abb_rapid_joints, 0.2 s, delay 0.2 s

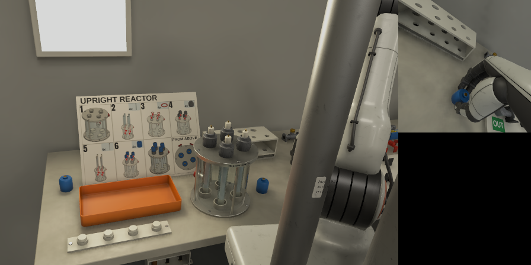R joints 31 20 127 84 21 -120, 551 -189 38, 0 0 -100, 100 0 0, 30, tips 21 39 176, 34 90 178, 8 90 178, -14 57 86, -30 57 77. Torso joints 494. Base. Camera -405 374 642, 89 -16 -42, -15 -99 7
MoveAbsJ [30.5,20.2,126.7,84.2,20.6,-119.5], vmax, fine, tool0;
g_MoveTo 30.1;
Set_thumb [21.4,38.9,176.2];
Set_index [33.7,90.3,177.9];
Set_middle [8.1,90.2,177.7];
Set_ring [-13.7,56.9,86.2];
Set_little [-29.6,56.8,77.5];
Set_torso [493.9];
Set_base [0.0,0.0,0.0];

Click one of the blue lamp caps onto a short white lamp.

MoveAbsJ [30.5,17.3,126.7,74.8,20.9,-109.8], vmax, fine, tool0;
g_MoveTo 15.1;
Set_thumb [25.1,73.9,164.2];
Set_index [31.3,72.9,171.8];
Set_middle [7.8,72.2,169.7];
Set_ring [-14.6,58.4,81.1];
Set_little [-30.2,58.8,72.5];
